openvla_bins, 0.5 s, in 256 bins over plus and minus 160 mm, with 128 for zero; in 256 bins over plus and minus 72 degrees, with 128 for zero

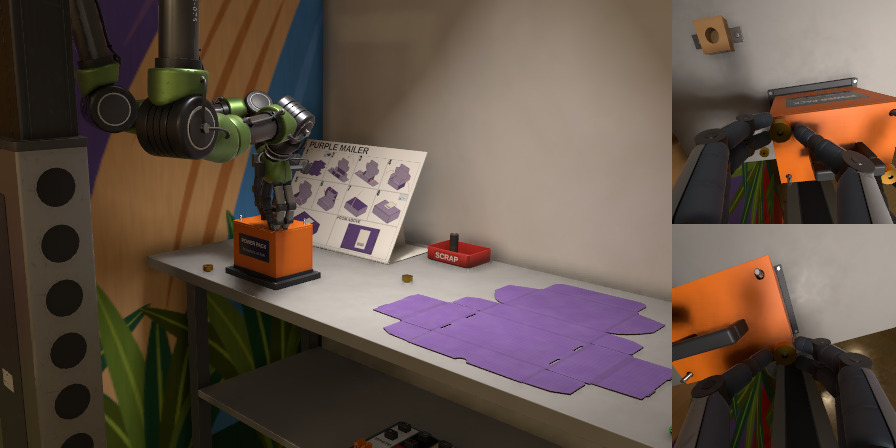R -130 -6 1552, 0 98 22, 55 18 -82, 24, tips 0 -21 145, 12 20 146, -12 19 146. L -157 -37 1694, -1 97 23, 52 20 -83, 23, tips 0 19 144, 12 -21 146, -12 -20 146. Base. Camera 1285, 1 -98 -22

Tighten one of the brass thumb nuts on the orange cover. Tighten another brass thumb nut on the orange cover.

128 128 128 129 48 109 41 128 131 129 128 123 128 128 125 128 129 128 130 128 48 109 38 128 127 129 128 133 128 128 130 129 128 128 128
